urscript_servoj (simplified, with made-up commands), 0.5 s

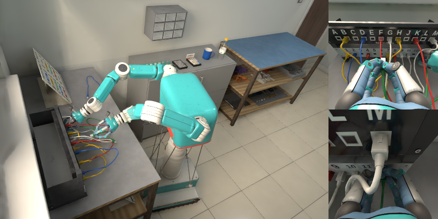R joints 98 29 -100 65 45 -34 -144, 740 -54 83, 81 22 -54, -20 -76 -61, 5, tips 0 -2 119, 8 0 122, 0 16 122, -15 0 122. L joints 128 32 -119 111 47 -79 -91, 578 108 177, 90 22 -37, 42 -62 67, 3, tips 0 1 122, 6 0 122, 0 -15 123, -15 0 122. Torso joints 294. Base. Camera 603 1012 1164, -30 -69 -66, -95 28 14
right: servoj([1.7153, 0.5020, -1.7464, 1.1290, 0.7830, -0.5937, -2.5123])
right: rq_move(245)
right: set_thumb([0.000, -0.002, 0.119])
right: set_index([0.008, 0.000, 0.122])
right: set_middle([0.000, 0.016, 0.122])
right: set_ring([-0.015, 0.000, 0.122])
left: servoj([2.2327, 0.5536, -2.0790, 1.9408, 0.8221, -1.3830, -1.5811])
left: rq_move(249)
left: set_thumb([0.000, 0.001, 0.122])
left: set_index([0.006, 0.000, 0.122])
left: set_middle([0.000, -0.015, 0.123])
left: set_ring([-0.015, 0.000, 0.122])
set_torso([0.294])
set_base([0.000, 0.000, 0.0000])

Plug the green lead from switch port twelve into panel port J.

right: servoj([1.7194, 0.5187, -1.7435, 1.1661, 0.7696, -0.6124, -2.4953])
right: rq_move(173)
right: set_thumb([0.000, -0.032, 0.124])
right: set_index([0.025, 0.000, 0.124])
right: set_middle([0.000, 0.023, 0.123])
right: set_ring([-0.023, 0.000, 0.123])
left: servoj([2.2323, 0.5541, -2.0792, 1.9405, 0.8218, -1.3819, -1.5815])
left: rq_move(255)
left: set_thumb([0.000, -0.023, 0.100])
left: set_index([-0.029, 0.000, 0.089])
left: set_middle([0.003, 0.021, 0.093])
left: set_ring([0.019, -0.003, 0.095])
set_base([0.000, 0.000, -0.0002])
